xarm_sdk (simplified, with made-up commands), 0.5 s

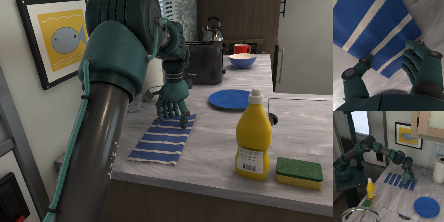R 458 534 931, -1 5 -100, -10 99 5, 70, tips 0 -45 144, 35 43 147, 12 43 147, -12 43 146, -35 43 146. Camera 104 -190 1331, 37 83 -41, 90 -44 -8
arm.set_servo_cartesian([457.5, 534.0, 930.8, 176.9, 0.0, -174.5])
arm.set_gripper_position(471)
arm.move_thumb(0.0, -45.2, 144.3)
arm.move_index(34.5, 42.7, 146.5)
arm.move_middle(11.5, 42.7, 146.6)
arm.move_ring(-11.5, 43.0, 146.4)
arm.move_little(-34.5, 42.7, 146.4)

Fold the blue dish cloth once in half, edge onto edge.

arm.set_servo_cartesian([456.5, 541.7, 926.5, 177.0, 0.0, -174.5])
arm.set_gripper_position(575)
arm.move_thumb(0.0, -56.5, 144.1)
arm.move_index(34.5, 49.5, 146.6)
arm.move_middle(11.5, 49.5, 146.6)
arm.move_ring(-11.5, 49.6, 146.5)
arm.move_little(-34.5, 49.9, 146.5)
